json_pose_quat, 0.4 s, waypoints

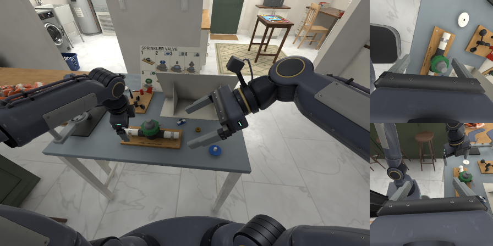R 301 -50 339, 4 84 -53, 100 -6 -1, 110. L 464 179 187, 25 8 -97, 97 5 25, 110. Base. Head -6 46. Camera 52 -8 605, 69 -7 -72, -10 -100 0
{"right": {"position": [0.301, -0.050, 0.339], "rotation": [0.336, -0.638, -0.599, -0.347], "gripper": 0.110}, "left": {"position": [0.464, 0.179, 0.187], "rotation": [0.063, 0.679, 0.722, 0.113], "gripper": 0.110}, "base": [0.000, 0.000, 0.000], "head": [-0.099, 0.799]}

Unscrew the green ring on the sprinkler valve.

{"right": {"rotation": [0.336, -0.638, -0.600, -0.347]}, "left": {"position": [0.511, 0.145, 0.167], "rotation": [0.006, 0.922, 0.382, 0.056]}}
